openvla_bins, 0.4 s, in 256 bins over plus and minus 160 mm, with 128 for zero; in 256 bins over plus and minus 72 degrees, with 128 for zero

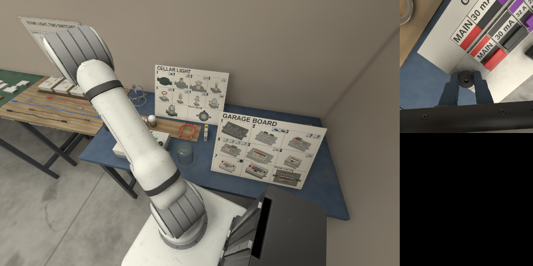R -397 15 850, 0 62 78, 52 67 -53, 22. Base. Head -64 51. Camera 760, 0 -62 -78

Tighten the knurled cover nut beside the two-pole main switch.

127 128 128 128 131 132 29 128 128 128 128 128
